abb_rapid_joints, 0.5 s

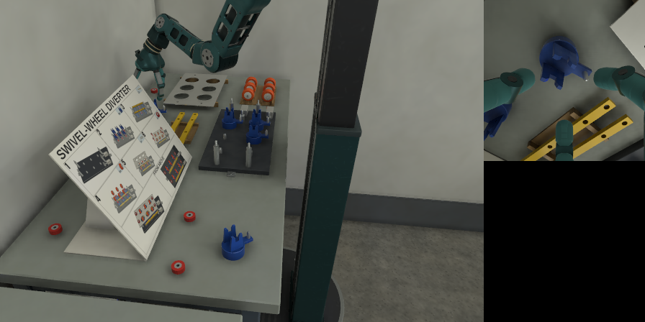R joints 38 26 79 32 -81 128, 495 -254 97, 0 0 -100, -96 -27 0, 62, tips 0 -39 152, 34 20 153, -34 20 153. Torso joints 811. Base. Camera 5 955 632, 12 -83 -55, -99 -14 1
MoveAbsJ [38.2,25.9,79.4,31.7,-80.9,128.0], vmax, fine, tool0;
g_MoveTo 62.0;
Set_thumb [0.0,-39.1,151.9];
Set_index [34.0,19.7,152.9];
Set_middle [-34.2,19.7,152.9];
Set_torso [810.6];
Set_base [0.0,0.0,0.0];

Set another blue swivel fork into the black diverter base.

MoveAbsJ [37.6,27.8,75.4,31.8,-78.4,127.3], vmax, fine, tool0;
Set_thumb [0.0,-38.4,151.9];
Set_index [33.9,19.6,152.9];
Set_middle [-34.4,19.3,152.9];
Set_base [-0.1,0.0,0.0];
